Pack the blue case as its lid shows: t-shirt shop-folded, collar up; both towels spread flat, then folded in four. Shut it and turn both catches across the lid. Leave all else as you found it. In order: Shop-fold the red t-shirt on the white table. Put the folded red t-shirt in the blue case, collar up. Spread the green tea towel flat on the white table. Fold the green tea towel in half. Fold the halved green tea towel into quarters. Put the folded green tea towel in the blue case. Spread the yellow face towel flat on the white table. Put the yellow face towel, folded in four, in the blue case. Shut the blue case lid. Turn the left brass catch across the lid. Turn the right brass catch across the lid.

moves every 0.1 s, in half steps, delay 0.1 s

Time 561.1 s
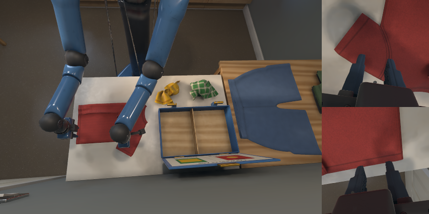C572 R402723286500600500505500400035e412672365 L469723277500600500494500600035e502665349

R501500491 L500502487500512500500
R500502487 L500502481500516500500
R500504485 L500504479500520500500
R502506485 L500508479500524500500
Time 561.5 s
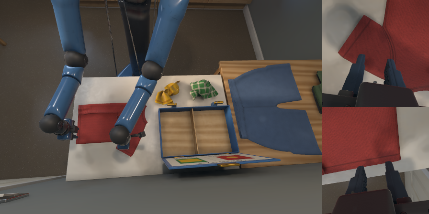C572 R402724285500600500505500400030e412671364 L469724274500600500502500600035e501663347

R502508485 L499508477500526500500
R501512483 L499512477500528500500
R502514485499498498500 L500514479500530500500
R500514487 L501514483498532501500
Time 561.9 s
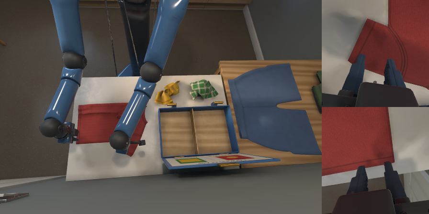C572 R402726281500600500505500400031e411668360 L469726269500600501522499598035e500658342

R501516489 L500516485498530501500
R500518494 L501518489500522500500
R501518496 L502518493500514500500
R501518496 L501518496500508500500
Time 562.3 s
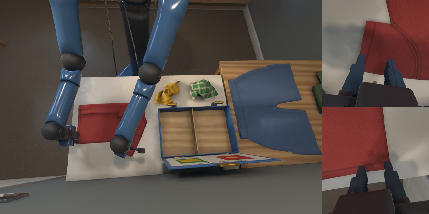C572 R402730279501600500506500400031e411667358 L469730266500600500542499591035e499654338

R501518497 L499518496500506500500
R499518498 L499516498
R500514500 L500514500500502500500
R500506500
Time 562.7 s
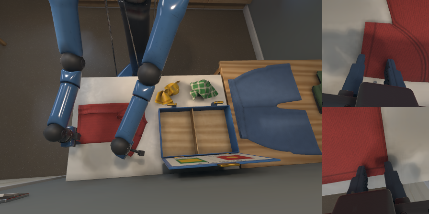C572 R402734278500600500506500400031e411666357 L469734265500600501547499588035e498650335

L500500500
hold
hold
R501502502 L501502502
R501504502 L500504500
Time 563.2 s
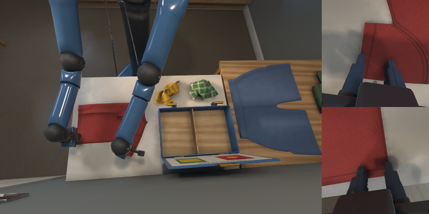C572 R402735278500600500506500400031e411666357 L469735265500600500547499588035e498649334

R500506500 L500506500
R500506500 L500506500
R500506500 L501506502
hold
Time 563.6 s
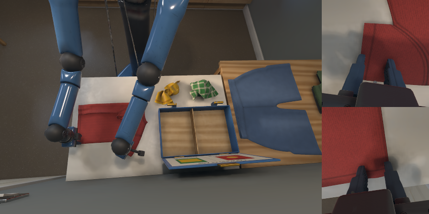C572 R402735278500600500506500400030e411665357 L469736265500600500547500588035e497648334

L500506500
hold
hold
hold
R500506500500500500492 L501506502500500500492
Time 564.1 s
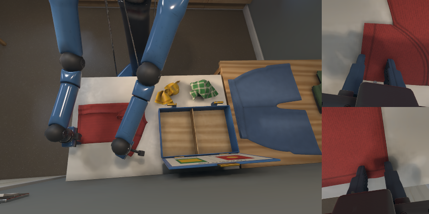C572 R402735278500600500506500400030e411665356 L469736265500600500547500588035e497648333

hold
hold
L501508502502500499492
R500506500500500500492
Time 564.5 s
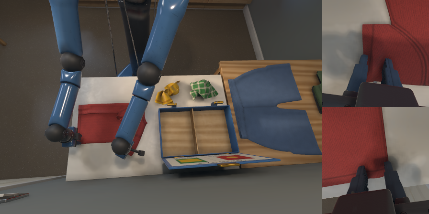C572 R402735278500600500506500400024e411665356 L469736265500600500547500588027e497649334

L501508502500500500492
R500508500500500500493
L501506502502500499494
R499506498500500500497
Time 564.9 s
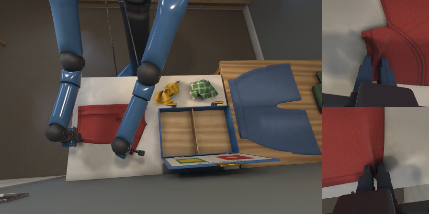C572 R402735278500600500506500400009e411665357 L469736265500600499547501588014e497649334

L501508502502500499497
R500508500499500498497
hold
hold
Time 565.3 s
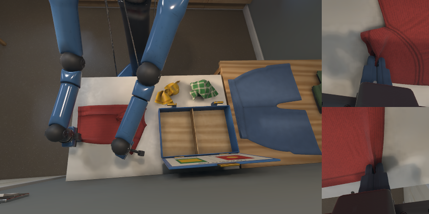C572 R402735278500600500506500400004e411665357 L469736265500600500547500588004e497648333

L501508502500500500497
hold
hold
hold
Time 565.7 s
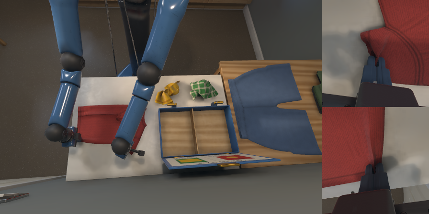C572 R402735278500600500506500400004e411666357 L469736265500600499547501588004e497649334

L501508502502500499500
hold
hold
hold
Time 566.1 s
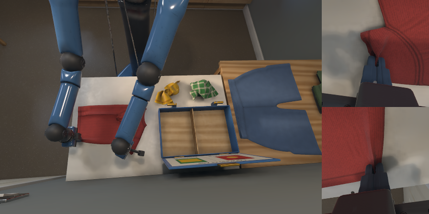C572 R402735278500600500506500400004e411666357 L469736265500600500547500588004e497648333

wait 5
R500504500 L501502502500498500500
R500502500496500499500 L501494504498494501500
R500498500494500500500 L501484504496492501500
R501494502492500500500 L499478504496492501500
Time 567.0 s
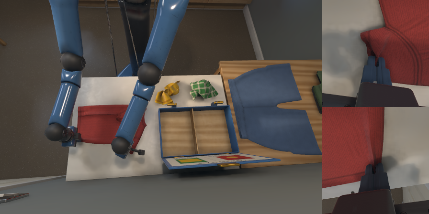C572 R402735278500600498506498400004e411666358 L469735265500600499544501590004e498651336

R501494502489500499500 L498474507495490504500
R499492503489500499500 L499472509495488504500
R499490503489502499500 L501474510494486502500
R501490502487502500500 L499474511492484502500
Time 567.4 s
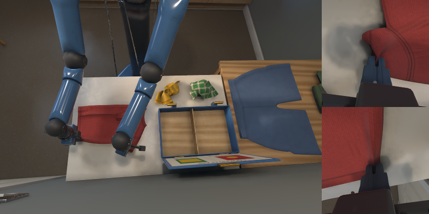C572 R402734278501600491506491401004e411670363 L469729267498600495537506593004e500659342

R499492503487500500500 L498474515489480504500
R499492504487500500500 L498474521486478502500
R500492506485500498500 L498474528486476502500
R500490508483500499500 L497474532484474503500
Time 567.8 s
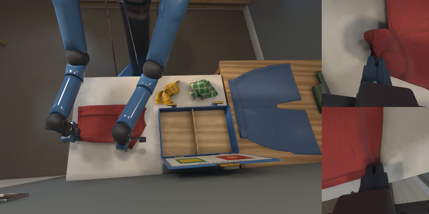C572 R402732279501598481505481402004e412674369 L469723270498599485522515596004e502666351

R500492508483500499500 L497478539482474502500
R500494508483500499500 L498482540482474502500
R499496509483500499500 L497488539482474502500
R499498509483500499500 L499496538483474499500
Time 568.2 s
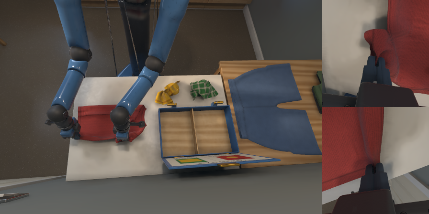C572 R402730281502595469505469405004e412678377 L468718279500596472503528596004e505674363

R500498508483500499500 L499502538480474498500
R500498508483500499500 L497504537480474498500
R499498509481500500500 L497506537480474496500
R499500509481500500500 L499506536480476496500
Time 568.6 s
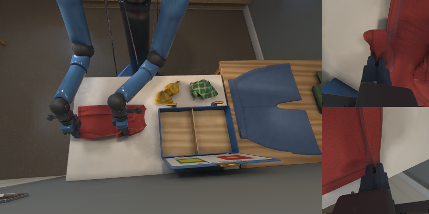C572 R402730283502590457505457410004e413681386 L468719287508591459484542589004e507679375

R500500508483500499500 L498510534480476496500
R500500506483500499500 L497510532482476495500
R500500506483500499500 L497512532484480495500
R500500508485500498500 L499512530486482494500
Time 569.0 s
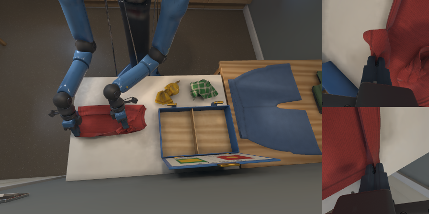C572 R402730284503584445505445417004e414683394 L468721294520583449471555578004e508682383

R500502508485500498500 L500514525487484493500
R500500506485500498500 L499516523488486495500
R498502507487500500500 L499516523490486495500
R500502506489500499500 L498516521490488495500
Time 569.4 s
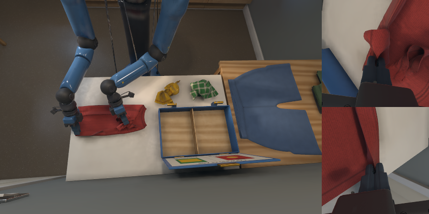C572 R401730286504577436504436423004e415685401 L467724300530577444465564569004e509683387

R499502504489500499500 L499514517492490494500
R499502504492500500500 L498514515492490496500
R501502504494500500500 L500512513493492498500
R501500502494500500500 L499510511495494497500
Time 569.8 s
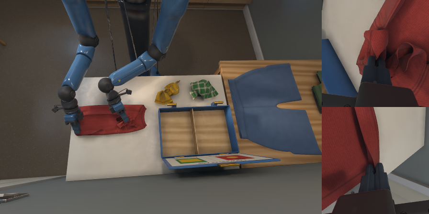C572 R401731287504573431504431427004e416685405 L467727304537572442462569562004e508683388

hold
hold
L500500500
hold
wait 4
